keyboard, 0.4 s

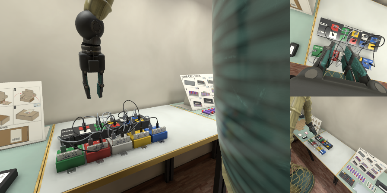R -204 83 531, -12 97 23, 88 0 48, 30. Base. Camera 1096, 0 20 98, 100 2 0

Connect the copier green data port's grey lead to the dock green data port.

esc
